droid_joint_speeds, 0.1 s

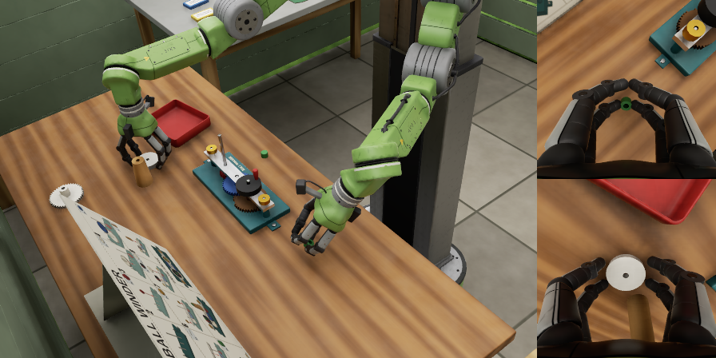R joints 6 18 36 34 146 107 10, 593 -252 865, 0 0 -100, -64 77 0, 57, tips 19 -37 146, 18 37 146, -18 37 146, -18 -37 146. L joints 27 -35 61 68 63 -100 50, 469 245 899, 41 -39 -83, -69 -73 0, 0, tips 18 10 145, 18 -5 143, -18 -14 146, -18 14 146. Torso joints 804. Base. Camera 907 908 1780, -37 -65 -67, -82 57 -10

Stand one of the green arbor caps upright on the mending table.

[0.00, 0.00, 0.00, 0.00, 0.00, 0.00, 0.00, 0.54, 0.000, 0.000, 0.000, 0.000, 0.000, 0.000, 0.000, -0.006, 0.009, 0.000, 0.003, 0.010, 0.26, 0.40, -0.09, -0.47, 0.71, -0.58, -0.61, 1.00, 0.000, 0.000, 0.000, 0.000, 0.000, 0.000, 0.000, 0.000, 0.000, 0.000, 0.000, 0.000, 0.000, 0.000, 0.000, 0.00]
